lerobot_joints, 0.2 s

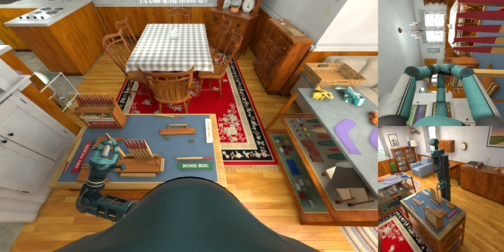R joints -77 19 72 -124 -96 -59, 402 365 1142, 100 2 -2, -3 49 -87, 7, tips 0 -10 150, 7 4 151, -16 9 154. Torso joints 793. Base. Camera 103 1 1679, 59 1 -81, 1 -100 0
{"j1.pos": -77.2, "j2.pos": 18.7, "j3.pos": 72.0, "j4.pos": -123.6, "j5.pos": -96.3, "j6.pos": -59.3, "grip.pos": 5, "thumb_x.pos": 0.0, "thumb_y.pos": -9.5, "thumb_z.pos": 150.0, "index_x.pos": 7.4, "index_y.pos": 4.3, "index_z.pos": 151.5, "middle_x.pos": -15.5, "middle_y.pos": 9.0, "middle_z.pos": 153.6, "t1.pos": 793.2, "forward.pos": 0.0, "left.pos": 0.0, "turn_left.pos": 0.0}

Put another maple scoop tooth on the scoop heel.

{"j1.pos": -75.6, "j2.pos": 16.0, "j3.pos": 69.2, "j4.pos": -125.6, "j5.pos": -94.3, "j6.pos": -56.8, "grip.pos": 0, "thumb_x.pos": 0.0, "thumb_y.pos": -6.6, "thumb_z.pos": 148.5, "index_x.pos": -1.7, "index_y.pos": -0.5, "index_z.pos": 146.3, "middle_x.pos": -1.3, "middle_y.pos": 0.9, "middle_z.pos": 146.5, "t1.pos": 793.2, "forward.pos": 0.0, "left.pos": 0.0, "turn_left.pos": 0.0}
